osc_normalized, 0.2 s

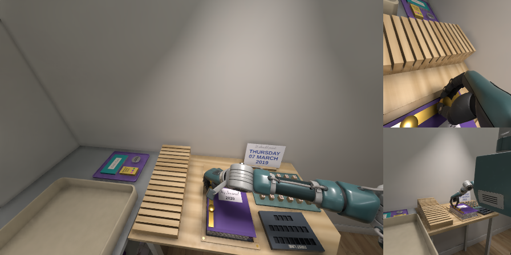R 468 -87 70, 0 0 -100, 85 52 -1, 11, tips 21 34 123, 24 58 124, 6 64 125, -10 43 56, -22 42 51. Base. Camera 142 -2 612, 84 0 -55, 0 -100 0

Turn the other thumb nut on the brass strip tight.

[-0.008, 0.007, -0.006, 0.003, 0.003, 0.003, 1.00, -0.019, -0.001, 0.000, 0.001, -0.006, -0.002, -0.003, -0.024, -0.005, 0.000, 0.000, 0.000, 0.000, 0.000, 0.000, -0.001, 0.000, 0.002]
